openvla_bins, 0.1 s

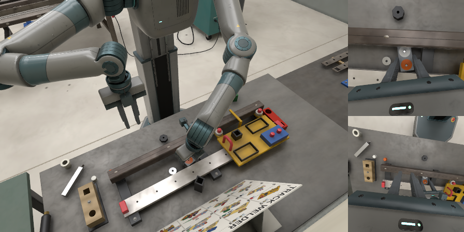R -146 22 755, 5 65 76, 89 -38 27, 28. L 52 179 909, -12 48 87, 77 -51 38, 44. Base. Camera 835, -5 -65 -76

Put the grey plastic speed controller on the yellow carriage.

128 128 128 128 128 128 55 127 127 129 128 126 125 67 128 128 128
